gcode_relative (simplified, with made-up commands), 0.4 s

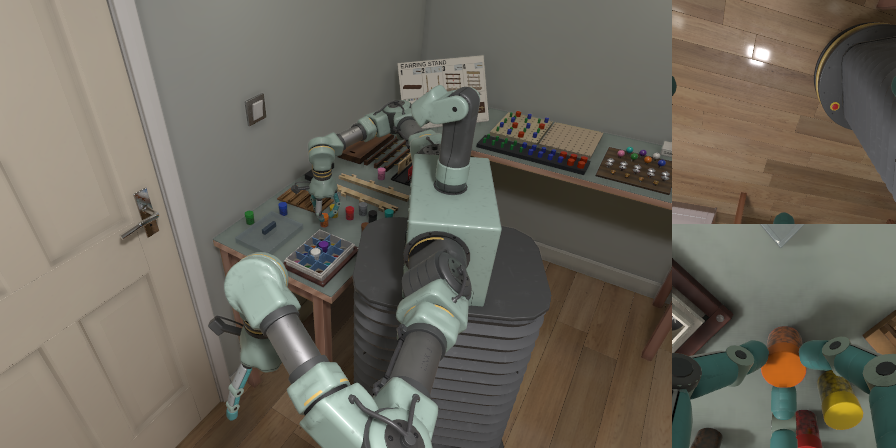R 381 -400 45, 0 0 -100, -13 -99 0, 25, tips 0 -20 146, 18 10 146, -18 10 146. L 306 402 266, 0 0 -100, 35 -94 0, 142, tips 0 82 147, 71 -41 147, -71 -41 147. Base. Camera 107 862 966, 15 -79 -60, -99 -17 -2

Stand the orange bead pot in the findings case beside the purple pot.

T1 G91 G1 X2.0 Y32.2 Z51.3 A0.0 B0.1 C4.8 S10.2
